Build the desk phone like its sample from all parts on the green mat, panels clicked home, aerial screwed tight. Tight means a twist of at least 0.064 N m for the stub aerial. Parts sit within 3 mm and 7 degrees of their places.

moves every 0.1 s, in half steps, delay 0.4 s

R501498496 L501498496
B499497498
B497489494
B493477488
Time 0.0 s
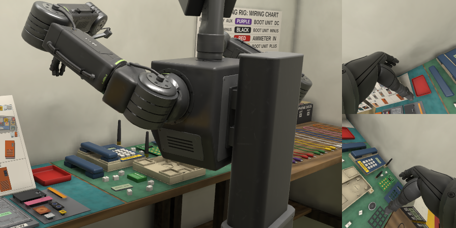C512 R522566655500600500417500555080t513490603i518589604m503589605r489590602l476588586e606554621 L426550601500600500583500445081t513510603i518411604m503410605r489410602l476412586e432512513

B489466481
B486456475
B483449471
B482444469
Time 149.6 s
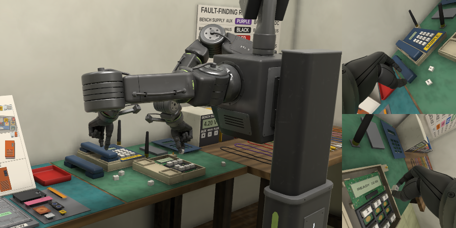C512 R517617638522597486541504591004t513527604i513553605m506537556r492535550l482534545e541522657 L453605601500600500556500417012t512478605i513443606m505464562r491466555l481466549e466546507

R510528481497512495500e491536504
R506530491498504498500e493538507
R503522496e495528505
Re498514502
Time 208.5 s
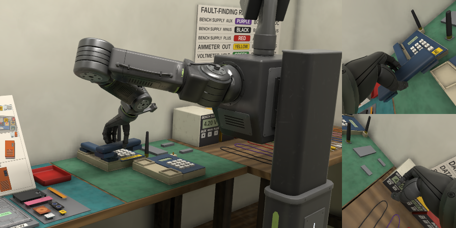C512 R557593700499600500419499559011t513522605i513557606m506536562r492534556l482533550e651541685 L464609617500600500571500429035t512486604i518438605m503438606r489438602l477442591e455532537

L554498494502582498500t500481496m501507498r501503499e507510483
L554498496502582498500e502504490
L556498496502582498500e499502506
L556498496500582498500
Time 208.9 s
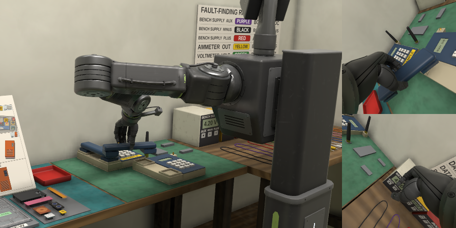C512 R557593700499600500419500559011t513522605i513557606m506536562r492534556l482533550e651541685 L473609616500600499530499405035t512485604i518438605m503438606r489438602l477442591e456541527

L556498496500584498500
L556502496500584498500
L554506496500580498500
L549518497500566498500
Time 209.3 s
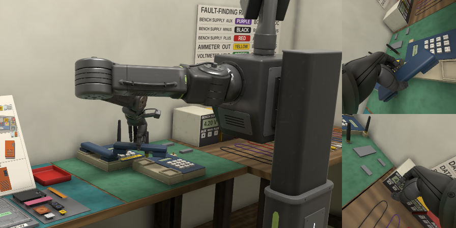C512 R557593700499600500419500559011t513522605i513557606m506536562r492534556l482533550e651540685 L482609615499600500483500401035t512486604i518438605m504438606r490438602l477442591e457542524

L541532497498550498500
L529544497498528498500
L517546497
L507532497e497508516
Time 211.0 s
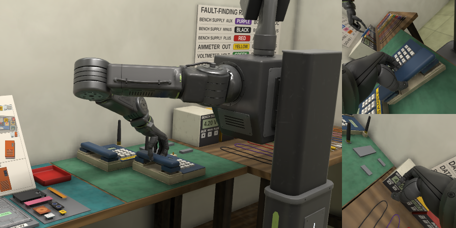C512 R557593700499600500419500559011t513522605i513557606m506536562r492534556l482533550e651541685 L496618615500600500427500432035t512485604i517438605m504438606r490438602l478442592e454544538

hold
L500498498
hold
hold
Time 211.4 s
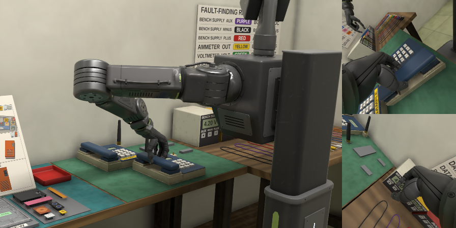C512 R557593700499600500419500559011t513522605i513557606m506536562r492534556l482533550e651541685 L496620615500600501426501433035t513486604i517438605m504438606r490438602l477442592e453545538

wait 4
Rt500498501i500503501m499500502
Rt500489502i500513502m499500513
Rt500478501i504524501m498514532
Rt500473498i504526498m499541539
Rt500478497i505519497m500551527
Ri504509497m502534509
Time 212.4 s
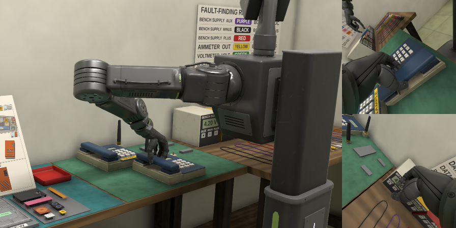C512 R557593700499600500419500559012t513522605i513557606m505536563r492534556l482533550e651541685 L496620615500600501426500433035t513486604i517438605m504438605r490438602l477442592e453545538

Ri503504499m502518500
Rm501507499
hold
Rt500502501i500497501m500499500 Lt501482496m500507498r500502500l500501500
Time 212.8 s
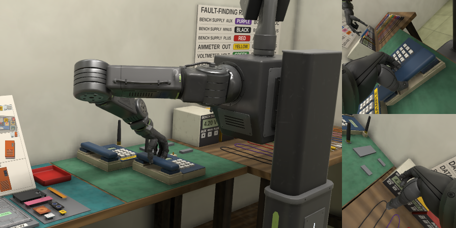C512 R557593700499600500419500559070t513495605i517585605m504571605r492534556l482533550e651541685 L496620615500600501426500433035t513486604i517438605m504438605r490438602l477442592e453545538

R489498492500494500500t500510501i500491501m500493500 L502500498t500491499i500504500m500503499r500501500
R471496482500484500500t500516501i500488501m500488500 Lt500501500i500499500m500499500r500500499l500499500
R439496468500468500500t500511501i500488500m500488500e441462534 Lr500499500
R407500452500450500500i500489500m500488500e412458547 Lt500501500i500498500m500498500r500498500l500497500
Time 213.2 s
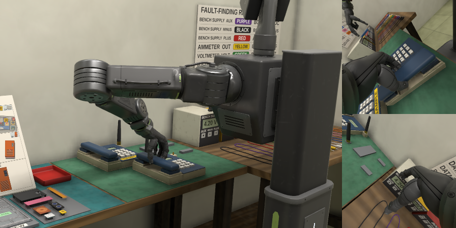C512 R557593700499600500419500559080t513490603i520590604m505589605r492534556l482533550e651541685 L496620615500600501426500433035t513486604i517438605m504438605r490438602l477442592e453545538

R381504439500436500500t500502499i500489500m500488500e388468555 Lt500501500i500498500m500498500r500497500l500497500
R364506430500428502500t500502498i500489500m500488500e362472554 Lt500503500i500497500m500497500r500496500l500496500
R357506427500426502500t500506499i500495500m500493500e349470545 L500486498t500508500i500491500m500491500r500491500l500487500
R355506424500424502500t500509500i500495500m500495500e339468533 L498464498t500509500i500490500m500489500r500489500l500484499
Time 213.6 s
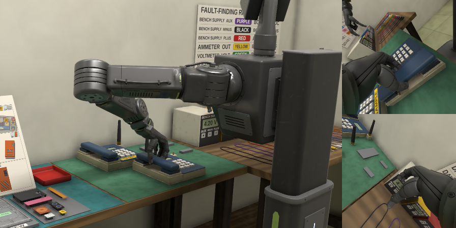C512 R553593698500600500415500553062t512503606i520577605m505578605r492534556l482533550e647537687 L496620615500600501426500433038t513488605i517437605m504437606r489438602l477442592e453545538

R355506424499422504500t500511500m500497500 L485450493500488500500t500506500i500492500r500492500
R355506424499422504500t500502500i500497500r500500499 L466446486500468500500l500495499
R355506424499422504500t500504499i500496499m500496499r500500497l501500498 L445456480500448500500
R355506424501424504500t500500499i500499500m500499500r499500500l501500500 L433468475500434500500
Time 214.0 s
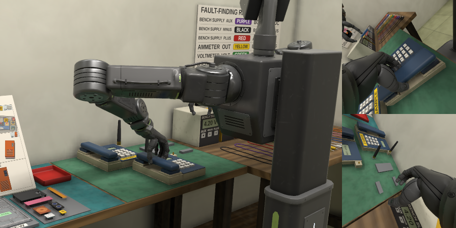C512 R532594688501600500402501518044t512507605i520564606m505564605r492534556l482533550e627531696 L496620615500600500426500433046t513491605i517432605m504433606r489432602l477434593e453545538

R366508430499428504500t500506500i500498500m500499500r499500500 L427480474500426500500
R385514440499438504500t500502500i500501500m500501500r500500501l500500501e367560473 L426486472498422500500
R417526454500454502500t500503500i500499500m500499500 L424486474500420500500
R452540473t500499500i500501500m500501500 L424486474500420502500
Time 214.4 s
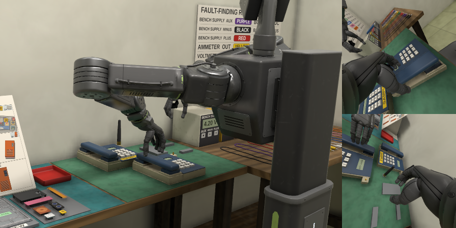C512 R508595676501600500403501474033t512514605i520560605m505560605r492534555l482533549e600529698 L491612614500600500436500423060t512497605i517425605m504424606r489424602l477423591e455543530

R480540486t500499500i500501500 L424486474500422502500
L424486474500422502500
R502510500500500502500 L424486474500422502500
L422486473500420502500
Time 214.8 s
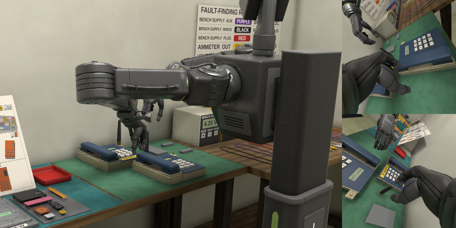C512 R488598665501600500419501441028t513518604i520559605m505560605r492534555l482533550e577538694 L478609609501600500474500403061t512497605i517425605m504424606r489424602l478424591e460544517

L429488475500428502500
L441490479500440502500
L460492486500458502500
hold
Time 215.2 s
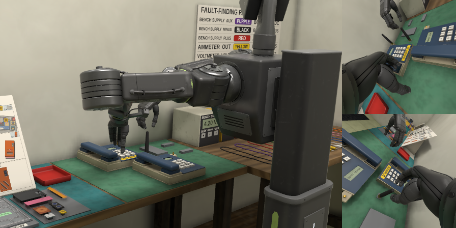C512 R485603664500600500422500437030t512518604i520560605m505561605r492534555l482533550e573542693 L465607605500600500519500402061t512497605i517425605m504424606r489424602l478424591e464546509

L492498497
hold
hold
hold
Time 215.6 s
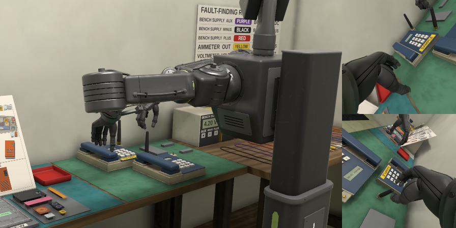C512 R485603664500600500422500437030t512518604i520560605m505561605r492534555l482533550e573543693 L455606601500600500553500415061t512497605i517425605m504424606r489424602l478424591e466547507

hold
hold
L506498501
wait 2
L504498501
hold
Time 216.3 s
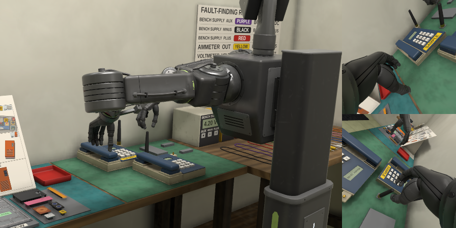C512 R485603664500600500422500437030t512518604i520560605m505561605r492534555l482533550e573543693 L453606601500600500556500417061t512497605i517425605m504424606r489424602l478424591e466547507

hold
R502502498
R500516498
R500534498
R500550500
R502558500e489532496
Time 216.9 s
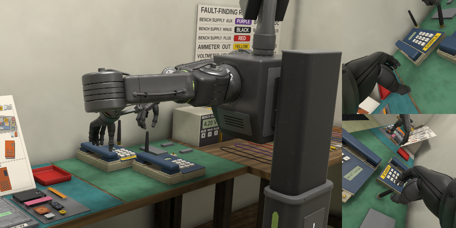C512 R485603664500600500422500437030t512518604i520560605m505561605r492534555l482533550e573543693 L454605601500600500556500417061t512497605i517425605m504424606r489424602l478424591e466547507

R502560500e487530494
R502558498
R502550498
R504540499t500503500i500498500m500498500
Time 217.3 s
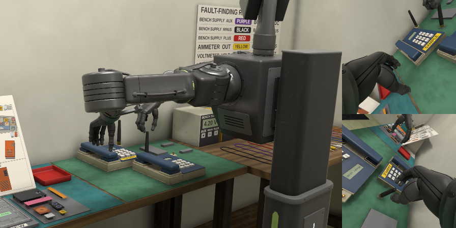C512 R485607664500600500422500437030t512518604i520560605m505561605r492534555l482533550e572545693 L454605601500600500556500417061t512497605i517425605m504424606r489424602l478424591e466547507

R504524501t500505500i500495500m500496500
Rm500496500
Rt500504500i500495500m500495500
R502498498t500504500i500495500m500495500
